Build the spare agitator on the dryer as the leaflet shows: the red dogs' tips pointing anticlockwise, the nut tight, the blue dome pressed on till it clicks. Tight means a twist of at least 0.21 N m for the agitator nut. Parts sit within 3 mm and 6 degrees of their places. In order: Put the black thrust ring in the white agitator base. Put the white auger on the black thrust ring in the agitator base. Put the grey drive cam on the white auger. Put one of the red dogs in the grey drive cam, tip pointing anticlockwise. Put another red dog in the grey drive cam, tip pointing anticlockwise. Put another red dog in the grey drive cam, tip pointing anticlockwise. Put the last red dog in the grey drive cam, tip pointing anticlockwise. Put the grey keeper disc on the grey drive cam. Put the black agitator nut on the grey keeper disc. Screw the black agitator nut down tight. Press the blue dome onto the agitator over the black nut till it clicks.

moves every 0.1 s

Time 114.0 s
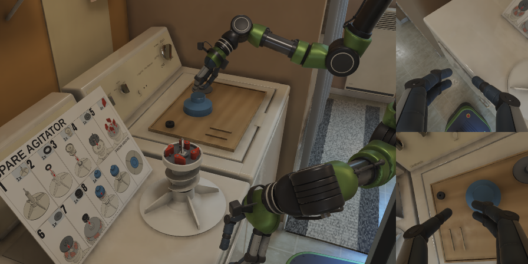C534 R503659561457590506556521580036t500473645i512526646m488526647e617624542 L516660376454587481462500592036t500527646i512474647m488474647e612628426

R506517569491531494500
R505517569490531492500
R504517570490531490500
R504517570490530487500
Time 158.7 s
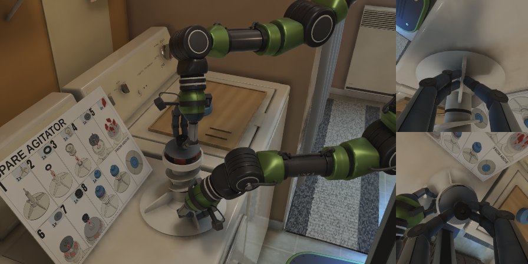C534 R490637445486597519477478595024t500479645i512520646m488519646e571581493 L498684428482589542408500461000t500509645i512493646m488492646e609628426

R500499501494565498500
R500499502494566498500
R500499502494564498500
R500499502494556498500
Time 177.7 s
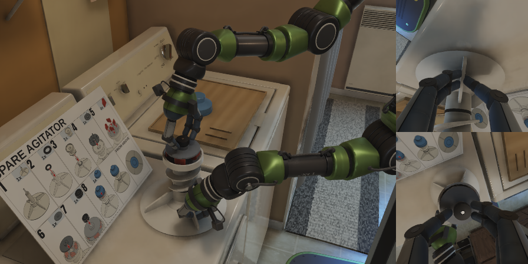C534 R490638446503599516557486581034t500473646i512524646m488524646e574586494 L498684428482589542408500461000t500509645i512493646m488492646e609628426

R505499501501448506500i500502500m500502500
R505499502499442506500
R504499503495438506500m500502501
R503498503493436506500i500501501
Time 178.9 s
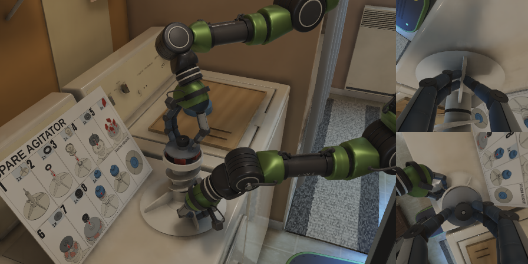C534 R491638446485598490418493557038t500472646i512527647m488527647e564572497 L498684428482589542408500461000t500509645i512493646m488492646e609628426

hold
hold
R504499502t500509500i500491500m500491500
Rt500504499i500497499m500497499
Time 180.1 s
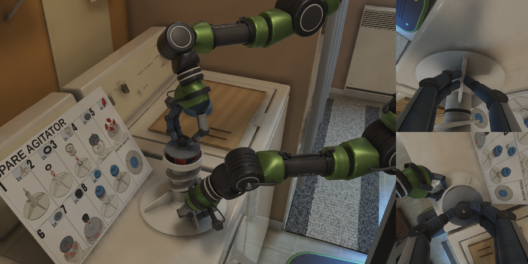C534 R491638446484598490422493562022t500482644i512522646m488520646e565575498 L498684428482589542408500461000t500509645i512493646m488492646e609628426

R503498501500518500500
R503498500500521500500m500484495
R503498500500523500500t500519492i500480493m500483494
R503498500500523500500t500522490i500478491m500481493
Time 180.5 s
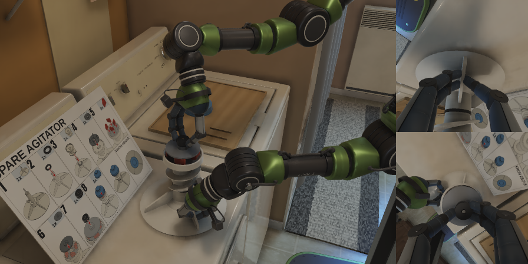C534 R491638446482598495440493579022t500482644i512522647m488520646e569583499 L498684428482589542408500461000t500509645i512493646m488492646e609628426

R503498501500523501500t500524488i500476490m500479492
R502498501499522501500t500526487i500474489m500478491
R502498500499522501500i500475490
R502498500499522500500
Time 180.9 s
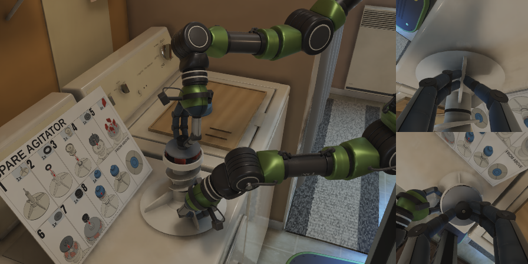C534 R491638446481598500463493593022t500482644i512522646m488519646e573589500 L498684428482589542408500461000t500509645i512493646m488492646e609628426

R502498500500523500500
R502498500500523500500t500523490i500477491m500481493
R502498501500523501500t500525488i500475490m500479492
R502498501500523501500
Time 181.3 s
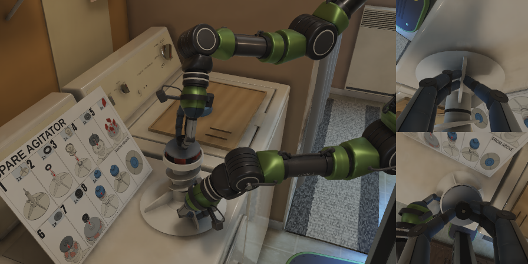C534 R491638446482598505490493599021t500482644i512521646m488518646e576592499 L498684428482589542408500461000t500509645i512493646m488492646e609628426

R502498501500522501500
R501498501500522501500m500480492
R501498501500523501500
R501498501500523500500
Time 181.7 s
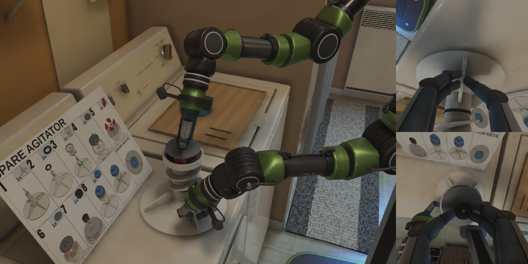C534 R491638446484598510517493598021t500482644i512521646m488518646e579594499 L498684428482589542408500461000t500509645i512493646m488492646e609628426

R501498501500523500500
R501498501500523501500
R502498501500523501500
R502498502500523501500
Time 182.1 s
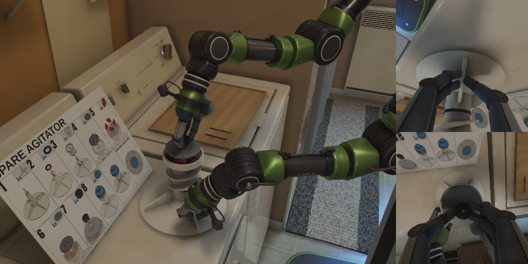C534 R491638445487598513543493590021t500482644i512521646m488518646e580595497 L498684428482589542408500461000t500509645i512493646m488492646e609628426

R501498502500523501500
R501498502500523501500
R501498502500523500500
R501498502500521500500
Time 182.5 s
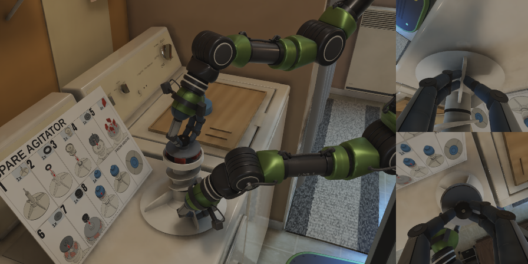C534 R491638445491598516565494576021t500482644i512521646m488517646e581594495 L498684428482589542408500461000t500509645i512493646m488492646e609628426

R501498502501515500500
Ri500474489 Li500521489
hold
hold
R502498503500501501500
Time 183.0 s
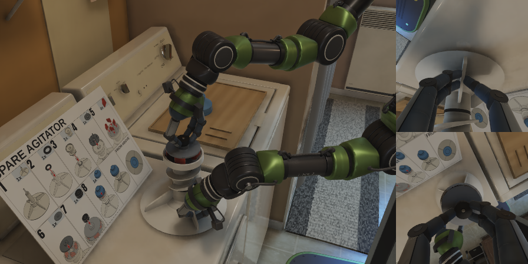C534 R491638445493598517572493569021t500482644i512521646m488517645e581593494 L498684428482589542408500461000t500509645i512493646m488492646e609628426

hold
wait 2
Rt500520492i500480493m500486495
Rt500507498i500493498m500495499
Rt500499500i500501500m500501500
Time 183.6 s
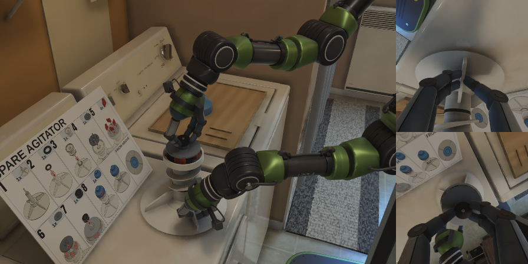C534 R491638445493598517572494569023t500480644i512522647m488518646e581594494 L498684428482589542408500461000t500509645i512493646m488492646e609628426

Rt500498500i500502500m500502500
Rt500498500i500503500m500503500
Rt500497500i500504500m500504500
Rt500495500m500507500
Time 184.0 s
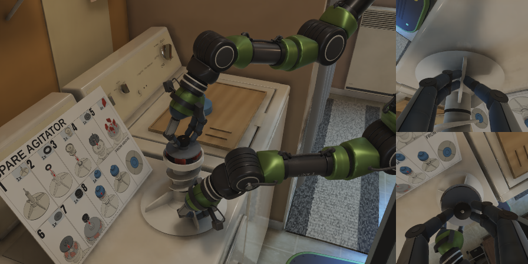C534 R491638446492598517572494569030t500476645i512525647m488521646e581594494 L498684428483589542408500461000t500509645i512493646m488492646e609628426

Rt500494500
Rt500496501
Rt500499501
Rm500501501
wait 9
R502499501500499500500
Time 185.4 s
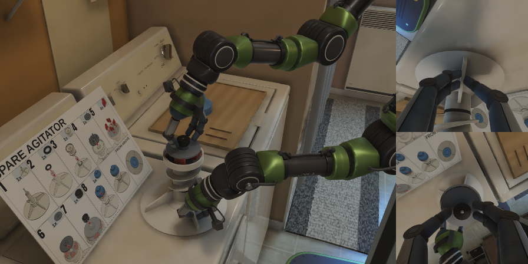C534 R491638446493598517572494569038t500472646i512527647m488527647e581594494 L498684428482589542408500461000t500509645i512493646m488492646e609628426

R502499501500498500500
R502499501500492500500
R502499501500484500500
R503499501500471500500
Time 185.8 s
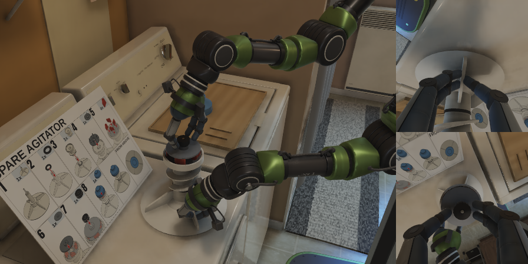C534 R491638446491598517566493575038t500472646i512527647m488527647e581594495 L498684428482589542408500461000t500509645i512493646m488492646e609628426

R503498501500462500500
R503498501500460500500
R502498501499464500500
R502499501499476500500
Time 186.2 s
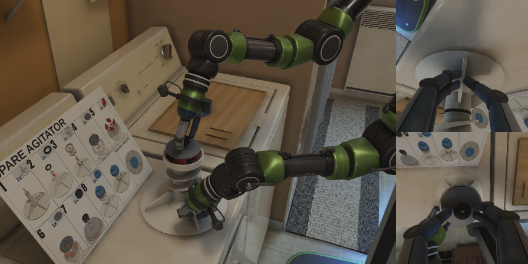C534 R491638446485598512528493596038t500472646i512527647m488527647e580595498 L498684428482589542408500461000t500509645i512493646m488492646e609628426

hold
hold
hold
hold
R502498502t500505500i500495500m500495500
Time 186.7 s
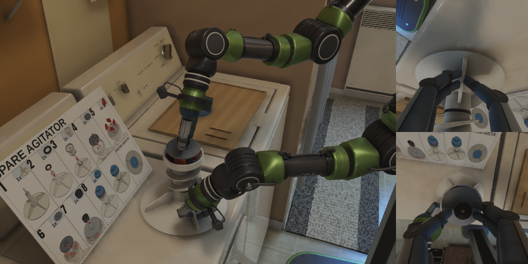C534 R491638446484598509517493598038t500472646i512527647m488527647e579595498 L498684428482589542408500461000t500509645i512493646m488492646e609628426

Rt500512500i500488500m500488500
R502499502500501500500t500508498i500494499m500493499
Rt500501500i500497500m500497500
Rt500508497i500494498m500495498
